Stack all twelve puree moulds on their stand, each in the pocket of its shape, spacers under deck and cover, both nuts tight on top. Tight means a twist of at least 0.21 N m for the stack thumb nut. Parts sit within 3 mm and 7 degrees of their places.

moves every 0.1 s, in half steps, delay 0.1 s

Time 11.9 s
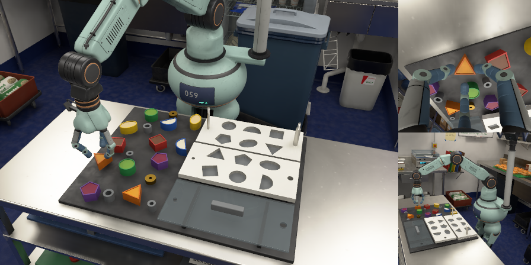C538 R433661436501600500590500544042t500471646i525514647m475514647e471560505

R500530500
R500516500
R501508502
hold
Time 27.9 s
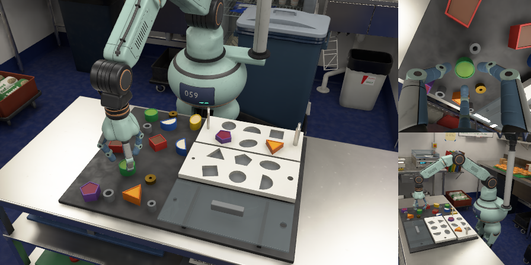C538 R452659429500600500599500489057t500463646i531518646m469518647e481558502

R500528497500498500500
R500526497
R500516500
R500506500
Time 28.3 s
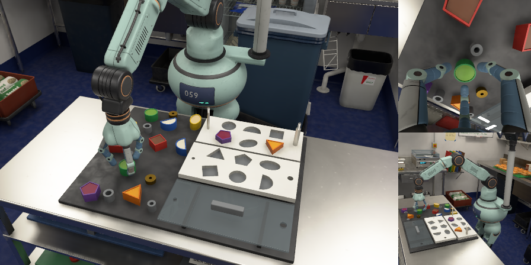C538 R452663428500600500599500490057t500463646i531518646m469518647e481560500

R500502500
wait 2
Rt500504500i496498500m504498500
hold
Ri496498500m504498500
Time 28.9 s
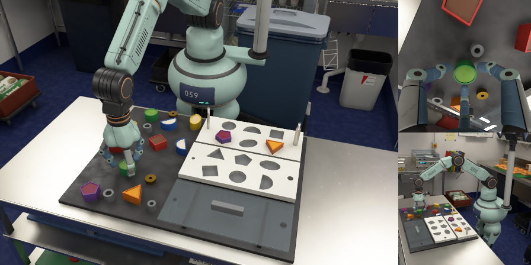C538 R452664428500600500599500490051t500466646i529516646m471517647e480561500

Rt500504500i496498500m504498500
Ri496498500m504498500
Rt500504500i496498500m504498500
Rt500504500i496498500m504497500
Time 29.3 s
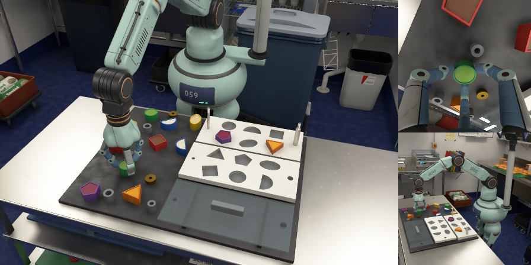C538 R452664428500600500599500490044t500470646i526515646m475515647e480560500

Rt500499500i501500500m504497500
Rt500502500i496497499m504498499
Rt500506498i491494496m509495496
Rt500511496i485492494m513493494
Rt500511496
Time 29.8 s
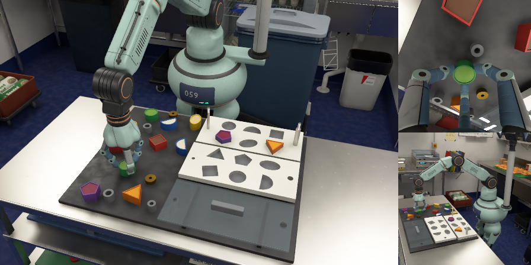C538 R452664428500600500599500490041t500470646i525514646m477513646e480561500

R505492504
R513474507m512493495
R529458518
R550452532i487492495
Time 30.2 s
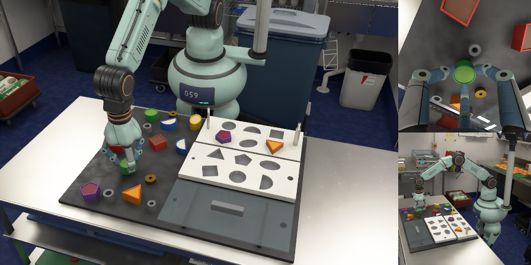C538 R454660430500600499599500490040t500471646i524514646m477513646e483556503

R570448545503502500500
R585444551
R591446556502502499500
R596448560
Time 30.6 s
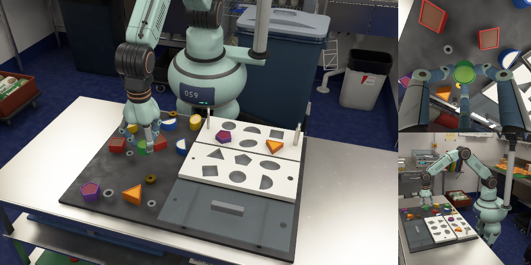C538 R470649439500600500599500489040t500471646i524514646m477513646e492540513

R598450561502502499500
R596450560502504499500
R598450561
R598452561502502499500
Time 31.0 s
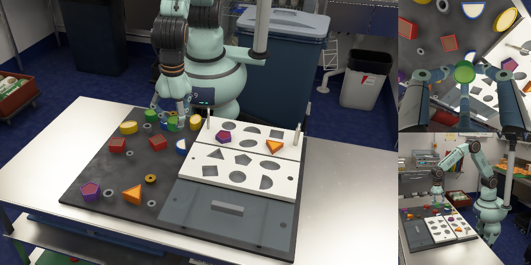C538 R491638452500600500599500486040t500471646i524514646m477513646e502528528

R599460560502502499500
R602470560502504499500
R598498558
R588538556502502499500
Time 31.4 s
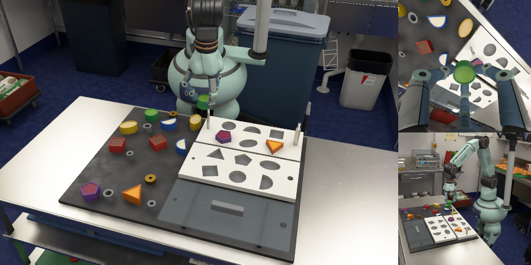C538 R513631465500600500599500484040t500471646i524514646m477513646e509522540

R571572543
R546592527502502499500
R524590514
R510576507
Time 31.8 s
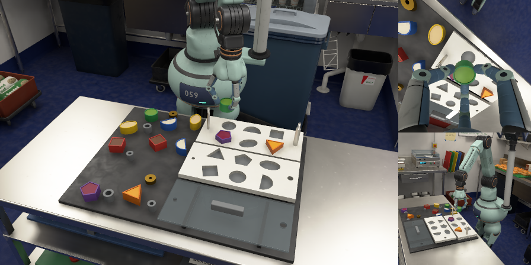C538 R526649474500600501599500483040t500471646i524514646m477513646e514525534

R504554502
R501532502
R501516502
R500506500
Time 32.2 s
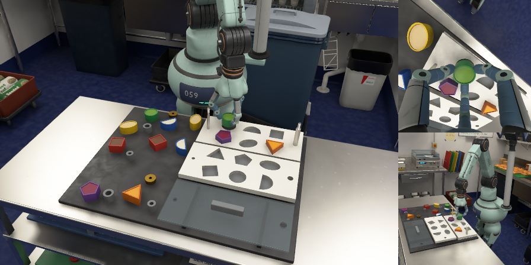C538 R527657474500600501599500483040t500471646i524514646m477513646e515528528

Rm511492495
hold
hold
hold
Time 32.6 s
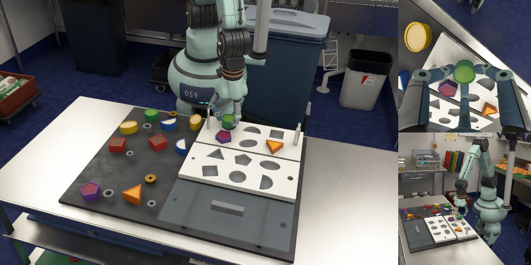C538 R527658474500600501599500483040t500471646i524514646m477513646e515528528

R502500499
R502502499
R502504499
R502506499
R500508500
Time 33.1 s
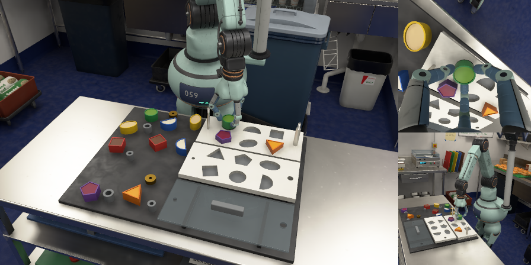C538 R527658474500600501599500483040t500471646i524514646m477513646e515528527

R500510500i488491495m512493495
R500510500
R500510500
R500508500
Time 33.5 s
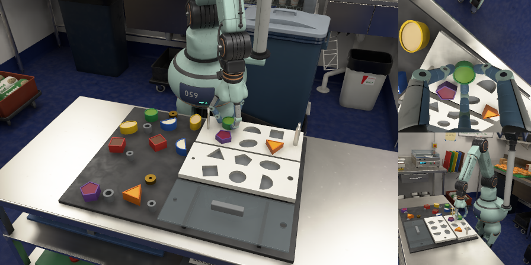C538 R527661474500600501599500483040t500471646i524513646m477513646e515529526

hold
hold
R500500500500502500500t500508497i491494496m509494496
R500500500500504500500t500503499i497498499m503498499
